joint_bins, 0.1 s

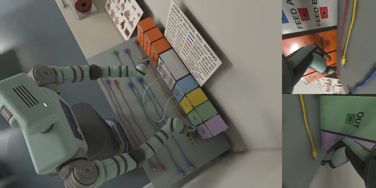R joints 43 15 -19 47 -12 -71 37, 625 -346 872, 0 -76 -65, 100 0 0, 17, tips 12 18 105, 13 60 106, 6 37 62. L joints 45 13 -30 48 -5 -80 46, 618 290 872, 0 77 -64, -100 1 0, 17, tips 13 -19 104, 12 -61 106, 6 -36 62. Torso joints 345. Base. Camera 274 -281 2058, 16 28 -95, 88 -48 1

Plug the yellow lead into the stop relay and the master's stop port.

129 127 126 122 125 132 131 54 129 129 128 129 127 128 128 128 128 128 127 127 124 126 131 130 51 128 128 128 128 129 128 128 128 128 128 128 128 128
